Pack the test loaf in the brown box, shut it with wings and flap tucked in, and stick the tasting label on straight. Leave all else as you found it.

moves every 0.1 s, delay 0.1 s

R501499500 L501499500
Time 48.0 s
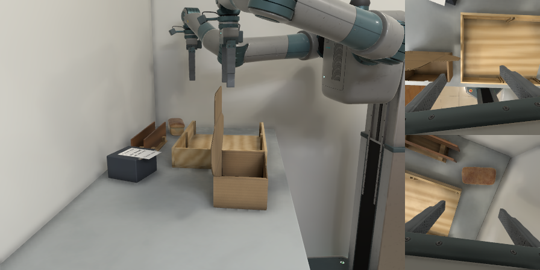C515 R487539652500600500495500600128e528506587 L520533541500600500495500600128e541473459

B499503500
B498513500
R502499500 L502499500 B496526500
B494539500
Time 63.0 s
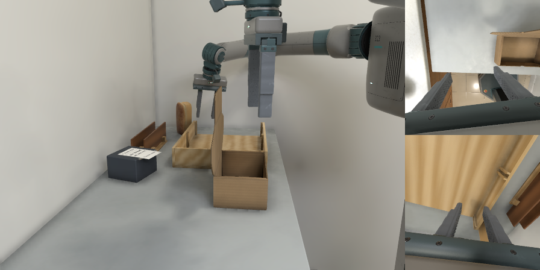C515 R501573607488595528401490492047e572502646 L527532424500600500496500600100e581481360

R501499500500500500497
hold
R501499500501500500497
hold
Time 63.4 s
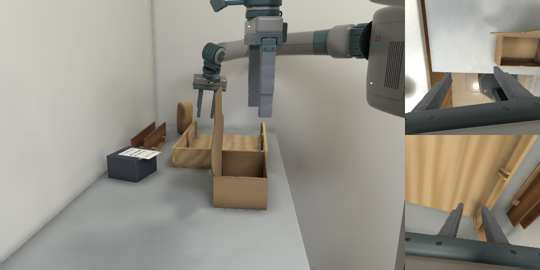C515 R501573607488595528401490492041e572502646 L527532424500600500496500600100e581481360

R501499499500500500497
hold
R501499500500500500497
hold
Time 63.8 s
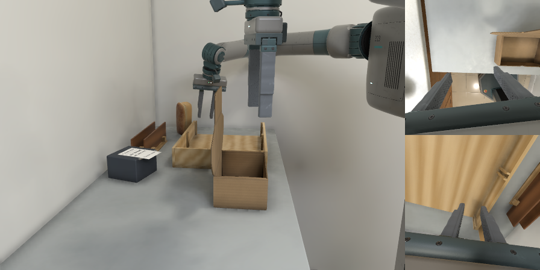C515 R501573607488595528401490492035e572502646 L527532424500600500496500600100e581481360

R501499500500500500497
hold
R501499500500500500497
hold
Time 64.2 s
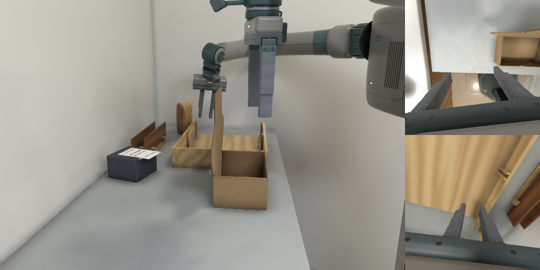C515 R501573607488595528401490492029e572502646 L527532424500600500496500600100e581481360

R502499500500500500497
hold
R502499500500500500497
hold
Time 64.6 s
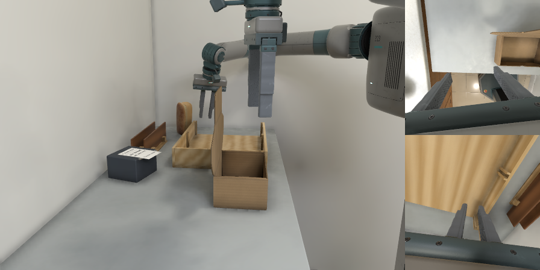C515 R501573607488595528401490492023e572502646 L527532424500600500496500600100e581481360

R501498500500500501497
hold
R501499499500500500497
R501499499500500500500
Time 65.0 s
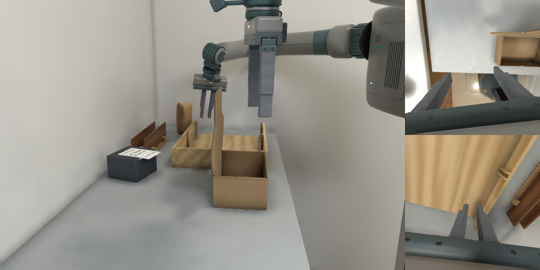C515 R501573607487595528401489492017e572502646 L527532424500600500496500600100e581481360

R501499499500500500497
R501499500
R501499500500500500497
hold
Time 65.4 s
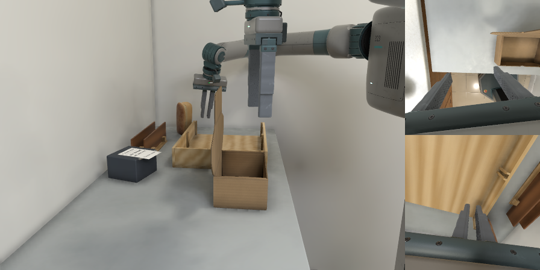C515 R501573607488595528401490492011e572502646 L527532424500600500496500600100e581481360

R501499500500500500497
hold
R501499500500500500497
hold
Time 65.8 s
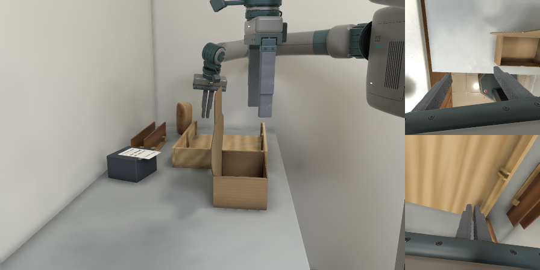C515 R501573607488595528401490492000e572502646 L527532424500600500496500600100e581481360

R501498500499502500522
R499493503496511501500
R495486507493520502537
R490477514491528502500
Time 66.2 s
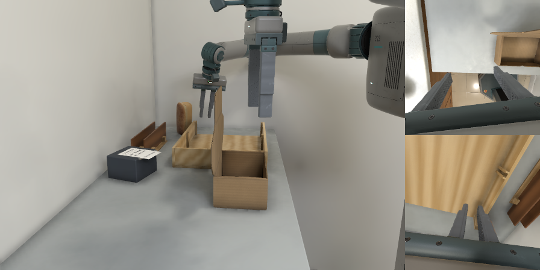C515 R501573608489596527401489497037e572502646 L527532424500600500496500600100e581481360

R485470521490531502521
R480467528490532502500
R475466534491532502522
R471470541492532501500
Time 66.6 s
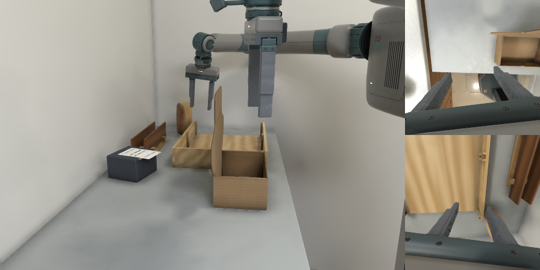C515 R495564614495598519406489532080e572500646 L527532424500600500496500600100e581481360

R468475546492532500519e484489485
R467481550493532500500
R467488550494531500500
R471494546495528500500
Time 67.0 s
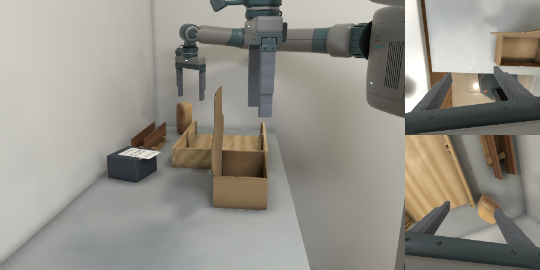C515 R485556629501599510423494564106e568496642 L527532424500600500496500600100e581481360

R475499539496526500500
R482504530497524500500
R487506521498522500500
R493506512499515500500
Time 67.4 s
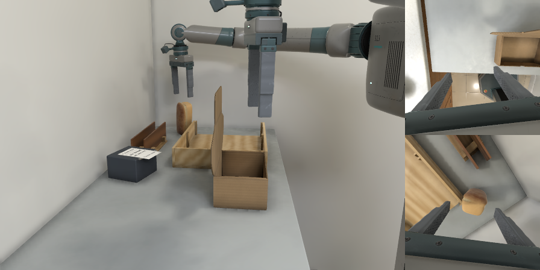C515 R476556641504600503445500584106e560495634 L527532424500600500496500600100e581481360

R497503506500508500500
hold
hold
hold
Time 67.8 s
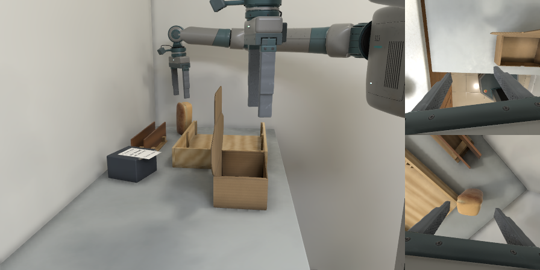C515 R475558644505600502454500589106e556496630 L527532424500600500496500600100e581481360

hold
hold
hold
R503499500
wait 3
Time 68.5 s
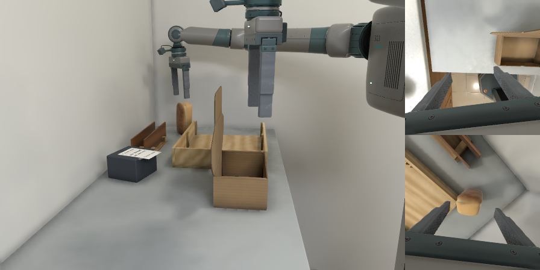C515 R475558644505600502454500589106e557496630 L527532424500600500496500600100e581481360

R502499498501500500497
R502501494504499502496
R503503489509497503500
R505505485512496505497
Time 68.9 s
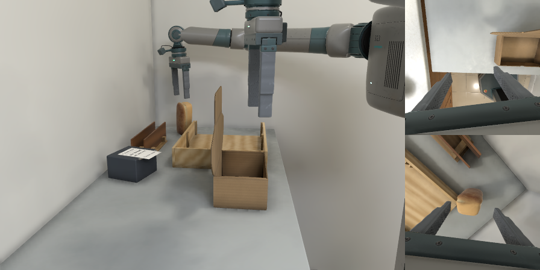C515 R475558644504600503454499589102e557496630 L527532424500600500496500600100e581481360

R505508484513496505500
R504519490509497504497e507508508 Le498500502
R502533498e500512501
R501543505501500500497
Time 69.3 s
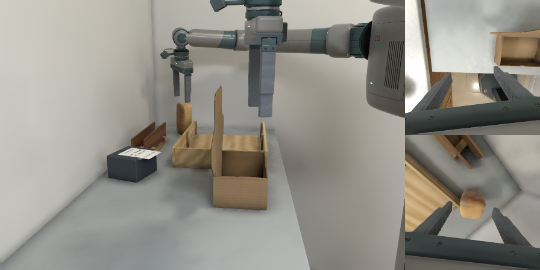C515 R476561639499599517451485586096e562498636 L527532424500600500496500600100e581481360

R500548508500500500500
R501549509500500500497
R501547509
R501540507
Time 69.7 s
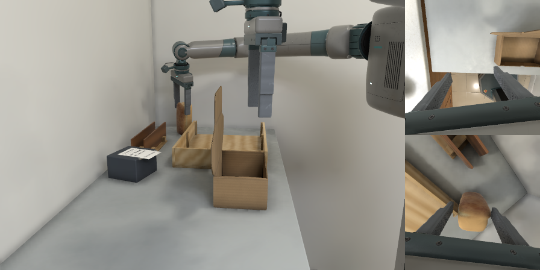C515 R475576641499598518450484585090e562504636 L527532424500600500496500600100e581481360

R501531505
R501518503
R501508501
hold
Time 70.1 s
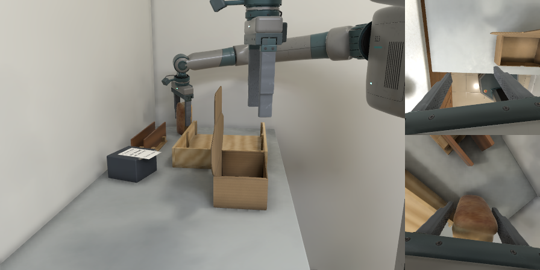C515 R475587644499598518450484585090e561510635 L527532424500600500496500600100e582481360

R502499499500500501497
hold
R501499500500500500497
R501499500
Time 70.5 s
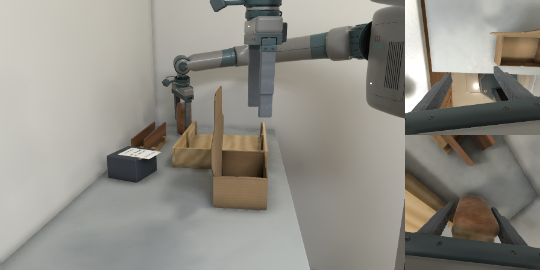C515 R476588644498598518450483585087e562510635 L527532424500600500496500600100e582481360

R501499500500500500497
hold
R501498499500500500497
hold
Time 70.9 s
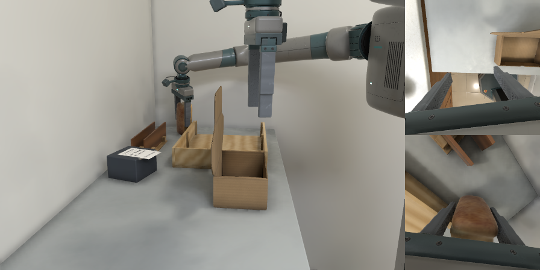C515 R475588644498598518450483585081e562510635 L527532424500600500496500600100e582481360

R501498499500500500497
hold
R502499499500500500497
hold
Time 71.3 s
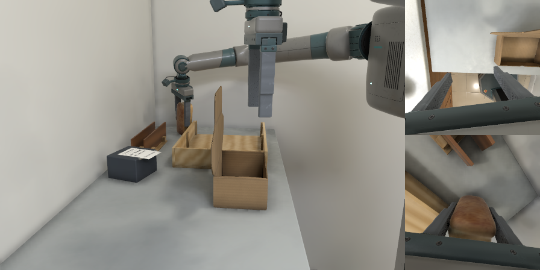C515 R475588644498598518450484585075e562510635 L527532424500600500496500600100e582481360

R502499500500500500497
hold
R501498500
R500492499500500500497
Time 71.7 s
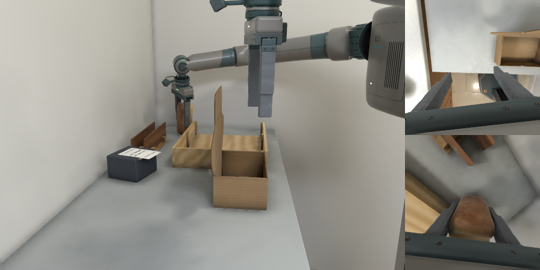C515 R475588644498598518450484585071e562510635 L527532424500600500496500600100e582481360

R500484498
R499472498
R499463498
R498456498500500500497
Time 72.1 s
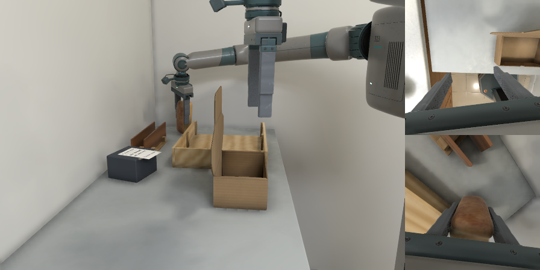C515 R475585643499598518450484585068e561509635 L527532425500600500496500600100e582481360

R499454498500500500496e495477496
R499453498
R499456498
R500467498
